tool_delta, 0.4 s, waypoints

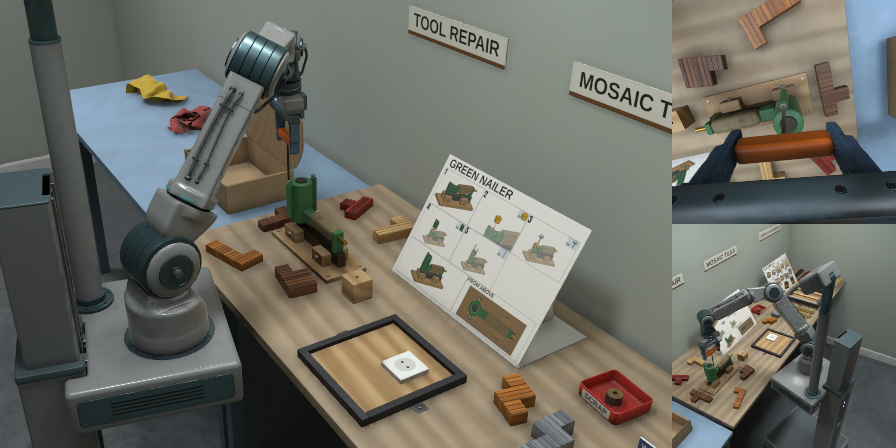R -112 710 1715, 0 100 -1, -38 1 92, 83. Base. Camera 980, 0 48 88, 100 0 0

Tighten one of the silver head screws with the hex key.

R501500504500500434490
